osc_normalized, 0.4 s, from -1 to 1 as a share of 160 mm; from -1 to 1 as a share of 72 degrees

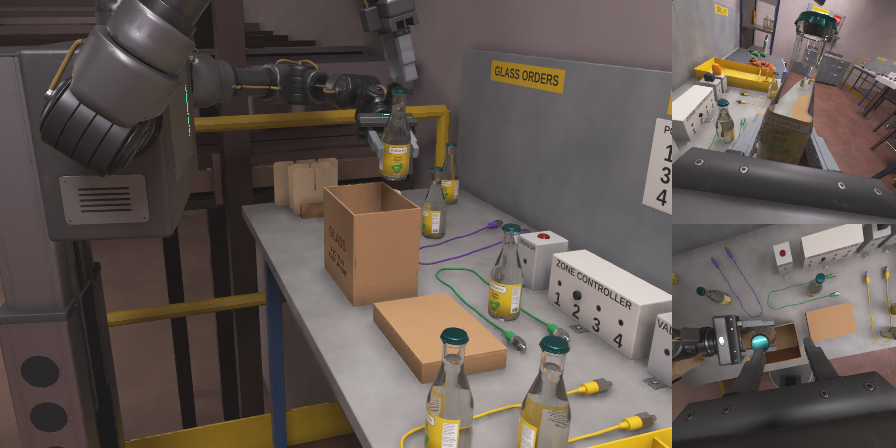R 502 -5 407, 26 5 -97, 19 -98 0, 54. L 506 38 264, 5 -97 -24, -100 -5 2, 53. Base. Camera 286 -1029 504, 9 94 -33, 99 -10 0

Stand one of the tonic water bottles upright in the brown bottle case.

[-0.036, 0.027, -0.026, 0.000, 0.000, 0.000, 0.03, -0.056, -0.222, -0.075, -0.085, -0.018, -0.020, 0.21, 0.000, 0.000, 0.000]
